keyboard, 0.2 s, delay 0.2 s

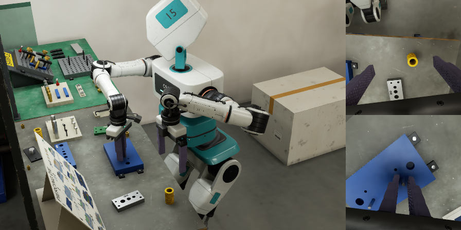R -235 1093 1529, 0 100 0, -40 0 -92, 18. L -22 976 1337, 0 100 0, 55 0 -84, 128. Base. Camera 1994, -1 51 86, 100 2 0

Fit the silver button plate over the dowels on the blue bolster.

R> r7 L> a15 f7 s4 x40
